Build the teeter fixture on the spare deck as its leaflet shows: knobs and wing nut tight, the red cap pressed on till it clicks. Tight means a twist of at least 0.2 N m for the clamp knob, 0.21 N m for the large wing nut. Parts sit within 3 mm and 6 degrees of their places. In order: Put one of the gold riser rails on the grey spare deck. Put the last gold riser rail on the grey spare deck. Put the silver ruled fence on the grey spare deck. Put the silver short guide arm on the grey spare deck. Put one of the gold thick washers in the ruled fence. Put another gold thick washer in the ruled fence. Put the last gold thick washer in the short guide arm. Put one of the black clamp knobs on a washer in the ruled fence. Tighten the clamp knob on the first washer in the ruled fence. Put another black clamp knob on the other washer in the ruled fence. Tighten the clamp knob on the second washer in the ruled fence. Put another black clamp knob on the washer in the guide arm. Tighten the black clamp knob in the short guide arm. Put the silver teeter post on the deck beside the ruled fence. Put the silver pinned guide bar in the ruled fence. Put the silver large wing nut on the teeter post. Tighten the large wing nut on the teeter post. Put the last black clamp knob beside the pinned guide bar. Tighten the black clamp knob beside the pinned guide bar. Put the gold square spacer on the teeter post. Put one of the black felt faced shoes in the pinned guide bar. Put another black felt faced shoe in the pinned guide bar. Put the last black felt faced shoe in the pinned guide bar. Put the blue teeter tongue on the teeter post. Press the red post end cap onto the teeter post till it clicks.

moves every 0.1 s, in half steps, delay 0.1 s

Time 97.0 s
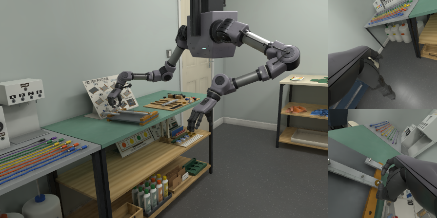C515 R410616708503600495442498419013t516526608i523566610m505544574r489540566l473537559e500566747 L539603545500600500591500542096t515512623i526395624m505394625r484394622l460398603e640529554

R500492500
hold
hold
R518506523502498501500
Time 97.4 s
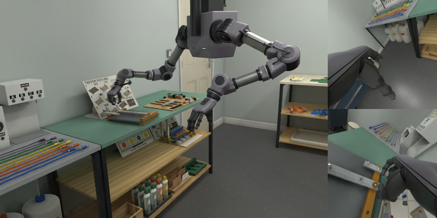C515 R410613708503600495442498419013t516526608i523566610m505544574r489540566l473537559e500565748 L539603545500600500591500542096t515512623i526395624m505394625r484394622l460398603e640529554

R535510544504494502500
R542512553505494502500
R536510546505494502500
R530510537504494502500
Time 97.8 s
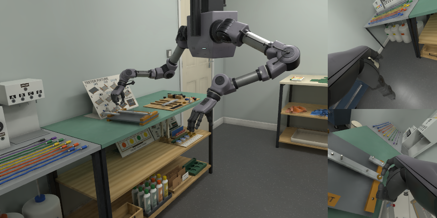C515 R416614716502600498444499417013t516526608i523566610m505544574r489540566l473537559e505562757 L539603545500600500591500542096t515512623i526395624m505394625r484394622l460398603e640529554

R524508530502496501500
R514504517
R506502507
hold
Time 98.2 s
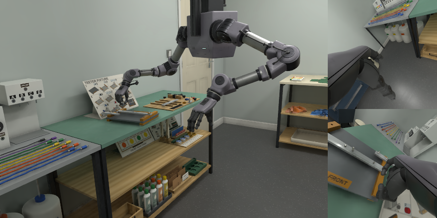C515 R421616722501600500447500415013t516526608i523566610m505544574r489540566l473537559e509558765 L539603545500600500591500542096t515512623i526395624m505394625r484394622l460398603e640529554

hold
hold
B499502494
B497506484
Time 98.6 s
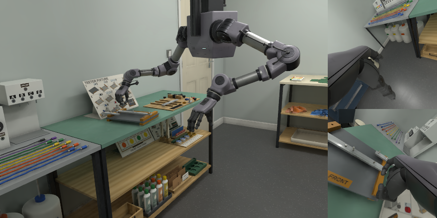C515 R421616722501600500447500415013t516526608i523566610m505544574r489540566l473537559e509558766 L539603545500600500591500542096t515512623i526395624m505394625r484394622l460398603e640529554

B495511472
B494515461
B493519451
B491523442
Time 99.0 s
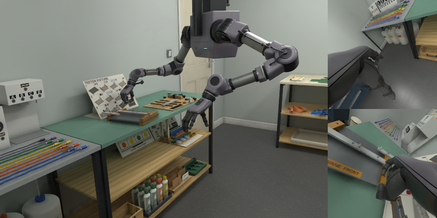C515 R431616732501600500439500421013t516526608i523566610m505544574r489540566l473537559e520558767 L532603545500600500594500533096t515512623i526395624m505394625r484394622l460398603e634529546

B490526434
B490528429
B489530425
B489530423
